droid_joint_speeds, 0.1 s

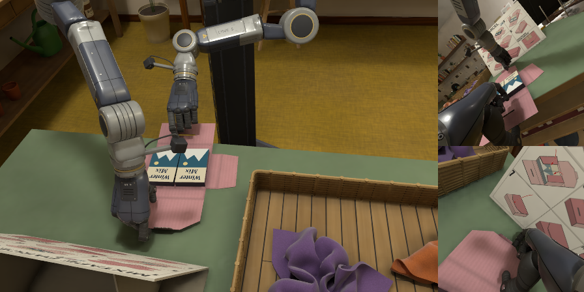R joints 37 77 -117 52 82 -45 40, 598 -306 12, -30 8 -95, 92 -24 -31, 36, tips 15 12 111, 15 82 112, 6 43 74, -10 40 66, -22 40 59. L joints -38 30 -61 67 -29 -76 88, 349 -222 12, 30 -8 -95, -92 24 -31, 36, tips 15 -12 112, 15 -82 113, 6 -44 74, -10 -40 66, -21 -39 60. Torso joints 695. Base. Camera 1084 -184 661, -71 6 -70, 16 98 -8

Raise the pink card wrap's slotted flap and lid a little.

[0.08, 0.04, -0.04, 0.20, -0.10, 0.00, 0.16, 0.63, 0.000, 0.000, 0.000, 0.000, 0.000, 0.000, 0.000, 0.000, 0.000, 0.000, 0.000, 0.000, 0.000, 0.000, 0.000, -0.01, 0.06, 0.04, -0.07, 0.04, 0.05, -0.02, 0.63, 0.000, 0.000, 0.000, 0.000, 0.000, 0.000, 0.000, 0.000, 0.000, 0.000, 0.000, 0.000, 0.000, 0.000, 0.000, 0.000, 0.000, 0.000, 0.00]
